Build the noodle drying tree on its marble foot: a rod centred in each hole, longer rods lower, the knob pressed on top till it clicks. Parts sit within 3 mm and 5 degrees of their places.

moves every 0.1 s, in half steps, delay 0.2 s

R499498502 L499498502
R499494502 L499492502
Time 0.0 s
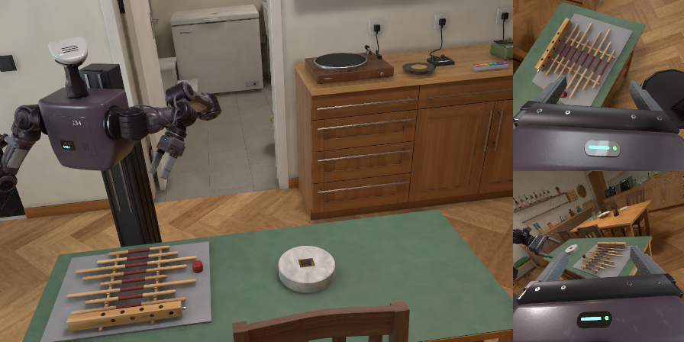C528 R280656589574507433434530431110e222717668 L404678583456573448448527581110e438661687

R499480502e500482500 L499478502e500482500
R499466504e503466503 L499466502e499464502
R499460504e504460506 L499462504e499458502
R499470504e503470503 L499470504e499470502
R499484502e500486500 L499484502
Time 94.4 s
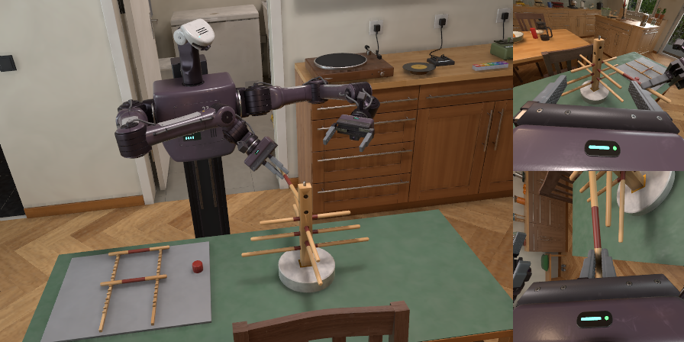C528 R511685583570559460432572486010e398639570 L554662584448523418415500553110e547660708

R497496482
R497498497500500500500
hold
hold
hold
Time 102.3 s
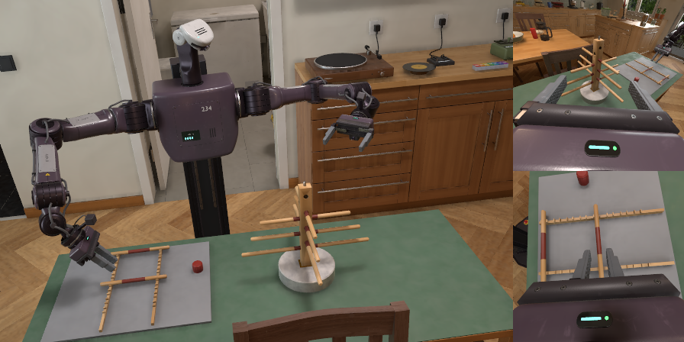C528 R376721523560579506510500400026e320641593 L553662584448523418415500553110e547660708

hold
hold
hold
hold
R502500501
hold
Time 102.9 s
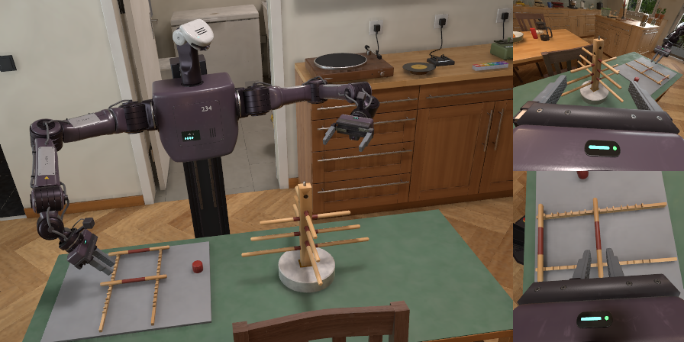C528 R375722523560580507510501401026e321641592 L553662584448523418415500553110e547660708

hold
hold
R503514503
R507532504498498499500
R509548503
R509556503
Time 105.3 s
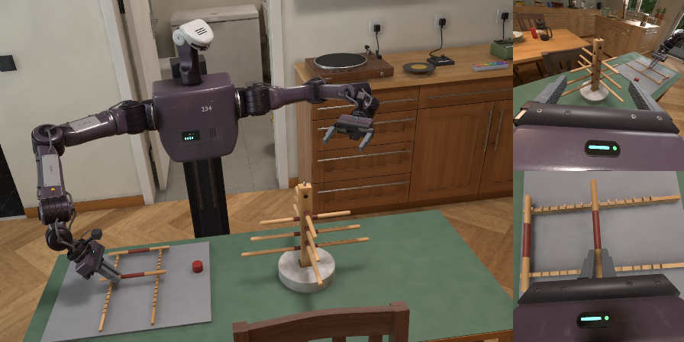C528 R378731524560580506511499401010e322645591 L553662584448523418415500553110e547660708

R590420501494500500500
R595422500494500500500
R595422500494500498500
R593420500492500497500
R593422500492500499500
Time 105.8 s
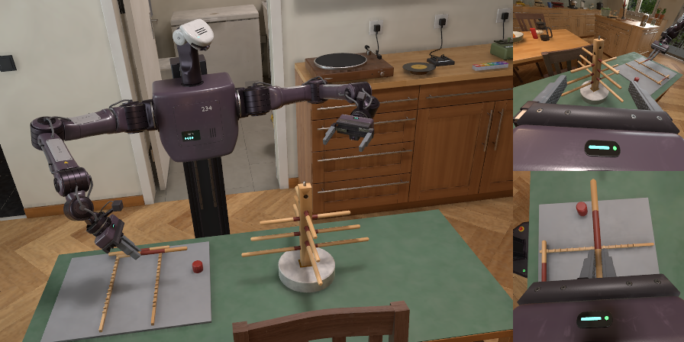C528 R399709523560580502511494401010e324638590 L553662584448523418415500553110e547660708

R593422500492500499500
R595426500494500498500
R599432501494500498500
R605442501492500499500e565468469
R611454503492500499500e573468470
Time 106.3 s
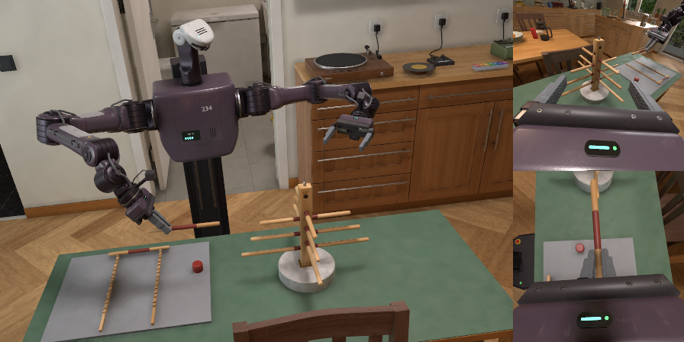C528 R426688522560580497511488401010e334631583 L553662584448523418415500553110e547660708

R613470504492500497500
R614482505492500497500
R609492507494500498500
R599498508496500499500
R578500507496500499500
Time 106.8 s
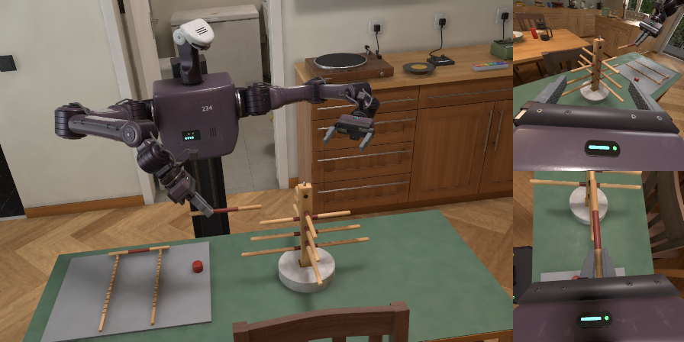C528 R457677522561579492511482402010e354624575 L553662584448523418415500553110e547660708

R554500508
R532498506
hold
hold
hold
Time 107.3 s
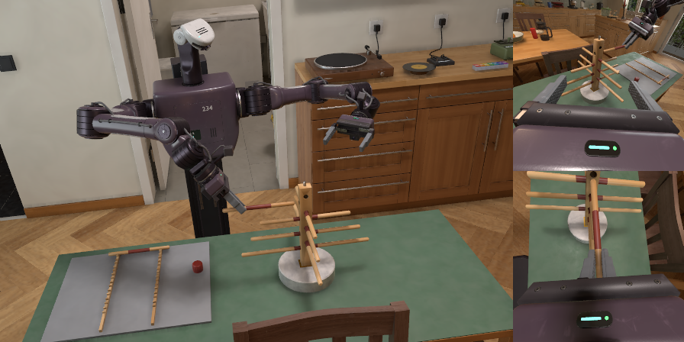C528 R477678524561579490511479403010e369623571 L553662584448523418415500553110e547660708

R497500501
R501500503
R506500502
R508500503
R508500503
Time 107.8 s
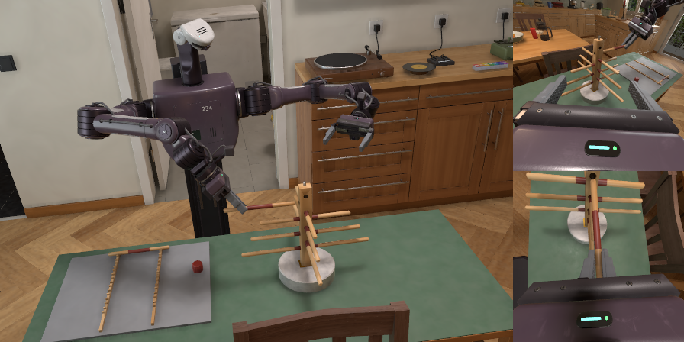C528 R477678524561579490511479403010e370623571 L553662584448523418415500553110e547660708

R508498503
R509498503
R509498503
R508498503
hold
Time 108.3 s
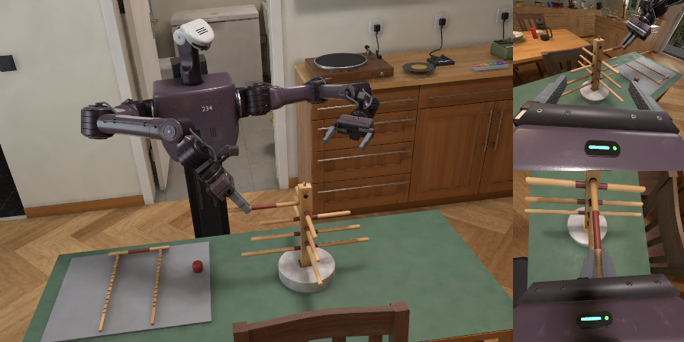C528 R480678524561579490511479403010e372624571 L553662584448523418415500553110e547660708

hold
hold
hold
hold
R495498503
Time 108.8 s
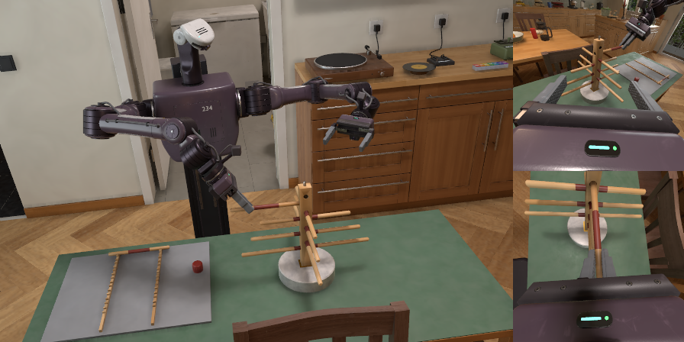C528 R482678524561579490511479403010e374624571 L553662584448523418415500553110e547660708

hold
hold
hold
R508500503
R518500504
R525498506
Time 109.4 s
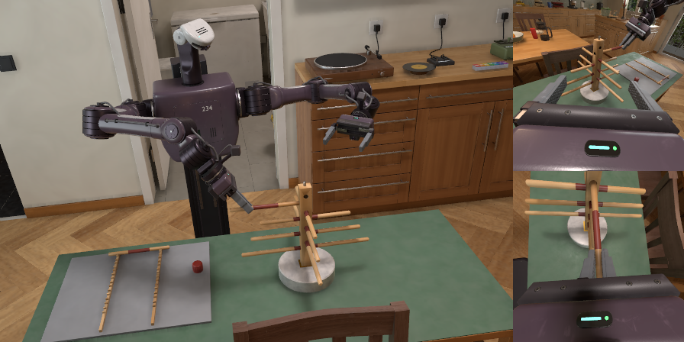C528 R481678524561579490511479403010e373624571 L553662584448523418415500553110e547660708

R529498508
R532498506
R532500506
R530498506
R530498506
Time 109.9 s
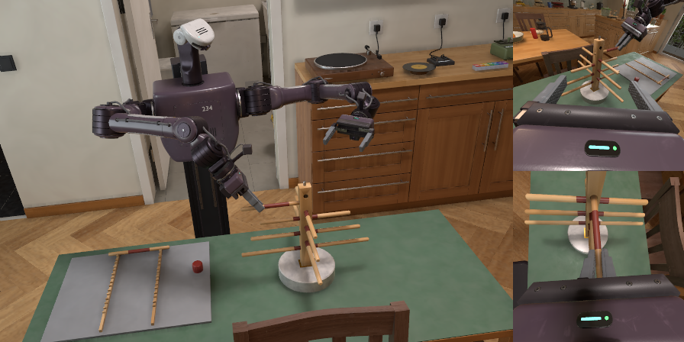C528 R490678525561579490511480403010e380624571 L553662584448523418415500553110e547660708

R532498506
R532498506
R532498506
R530498506
R530498506
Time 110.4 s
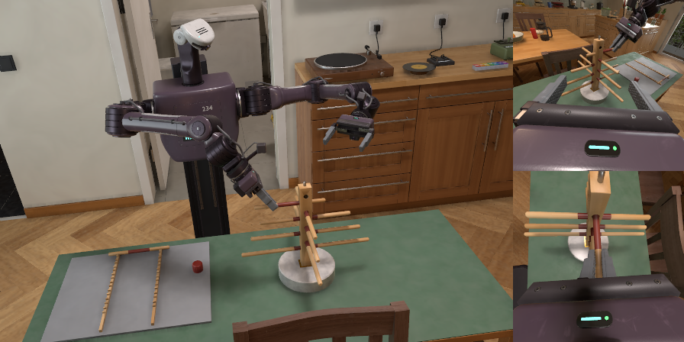C528 R499678526561579490511479403010e389624572 L553662584448523418415500553110e547660708

R529498508
R525498506
R520498504
R511498504
hold
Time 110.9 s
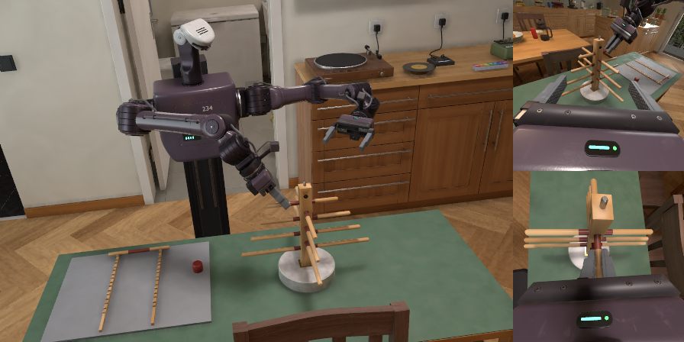C528 R507678527561579490511479403010e399624574 L553662584448523418415500553110e547660709

hold
hold
R497498503500500500516
hold
hold
hold
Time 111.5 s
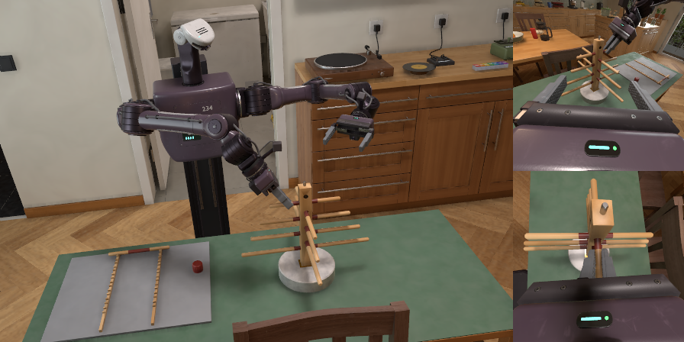C528 R509678527561579490511479403010e400625575 L553662584448523418415500553110e547660709

hold
hold
R491490503
R480472504
R461456508
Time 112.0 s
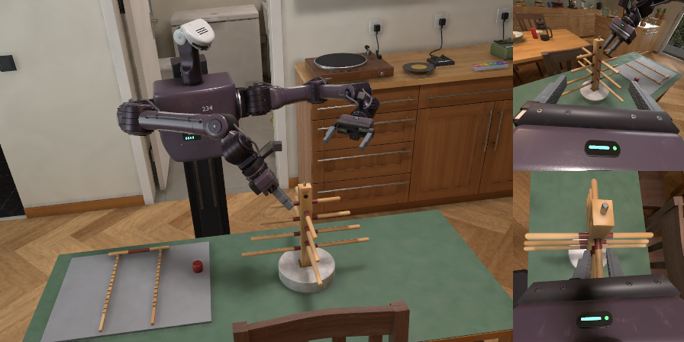C528 R509678527561579490511479403026e401624575 L553662584448523418415500553110e547660709

R439450513
R416462518502500501500
R396484522505500504500
R384506524505500504500
R381516528505500504500
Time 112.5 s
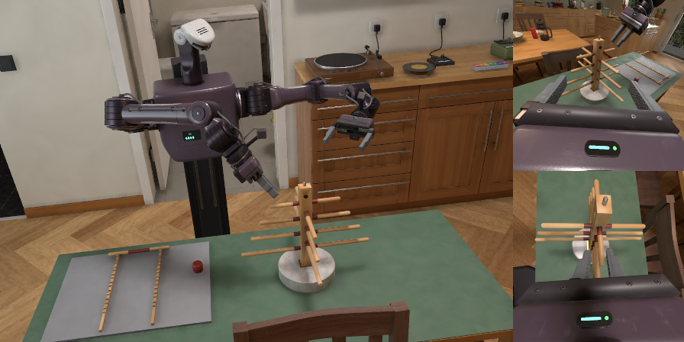C528 R496668530561579490511480403026e386619573 L553662584448523418415500553110e547660709

R383522528507500504500
R385526529
R385532527506500502500
R385538527508500503500
R388544526507500504500e415524533
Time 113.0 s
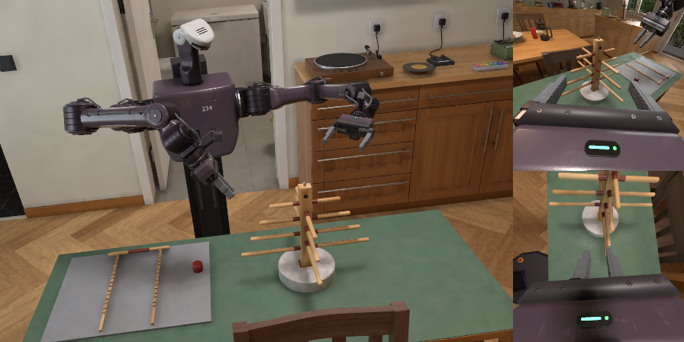C528 R465673537558581493511484402026e356622575 L553662584448523418415500553110e547660708

R391548524507500504500e420524538
R392548525505500504500e425528542
R392550527505500504500e427532547
R392552525505500504500e434530552
R392552525505500504500
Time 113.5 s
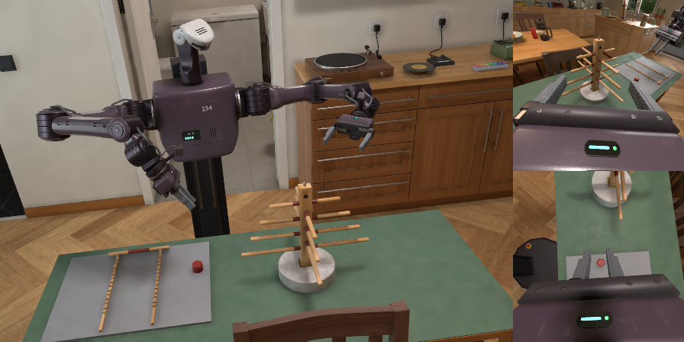C528 R435684544556583497511489401026e331629585 L553662584448523418415500553110e547660708

R394550526505500504500
R394552526506500502500
R395552524506500502500
R394552526507500504500
R397552525
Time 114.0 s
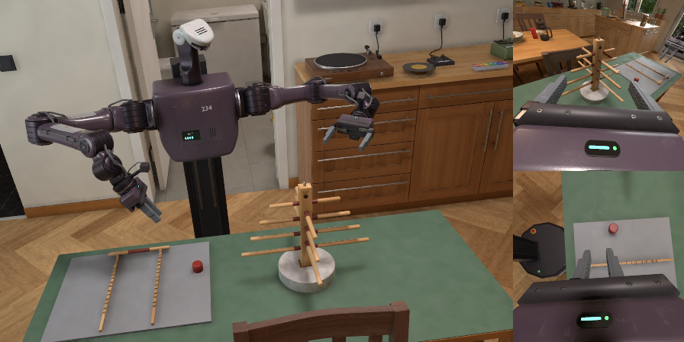C528 R406699550554584501511494401026e314639602 L553662584448523418415500553110e547660708

R402552522505500504500
R413554521
R425554517503500503500
R442550514
R461540508
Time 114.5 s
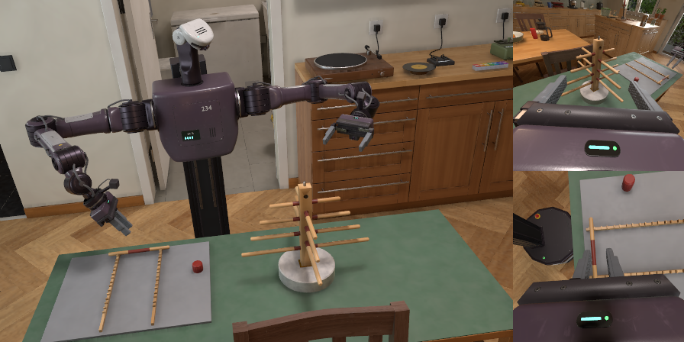C528 R380713557552585505511499401026e305648618 L553662584448523418415500553110e547660708

R477524505
R491510503
hold
hold
hold
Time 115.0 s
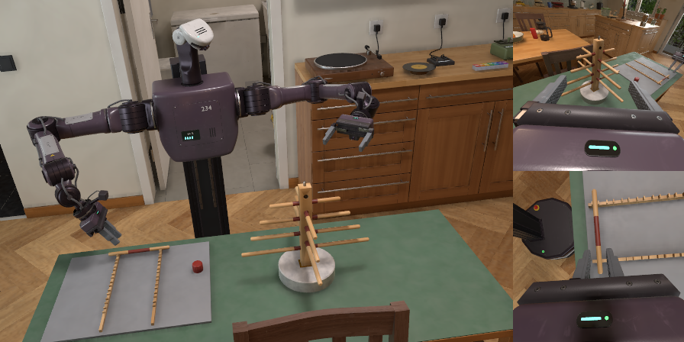C528 R370723559551586505511500401026e304650622 L553662584448523418415500553110e547660708

hold
hold
R502498501
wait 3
R505516504
R509534505
R511550504
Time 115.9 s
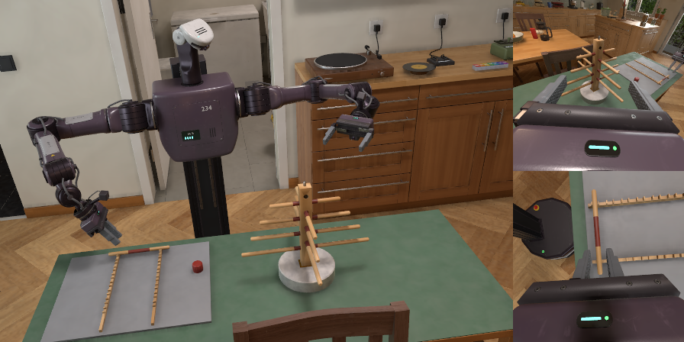C528 R370723559551586505511500401026e304650622 L553662584448523418415500553110e547660708

R509556503
R505548504
R499534502500500500500
R497518501
R499506502
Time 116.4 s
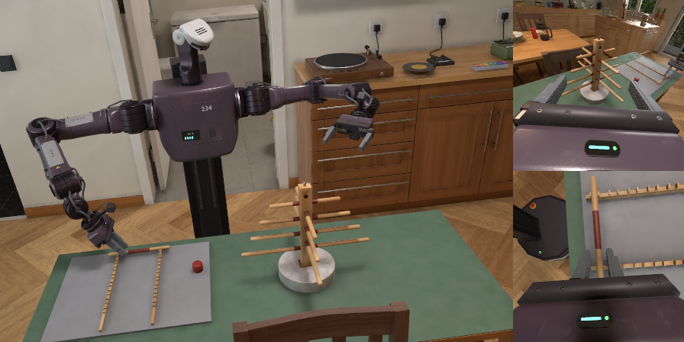C528 R373735559551586506511500401026e305650619 L553662584448523418415500553110e547660708

hold
hold
R499498502500500500474
hold
hold
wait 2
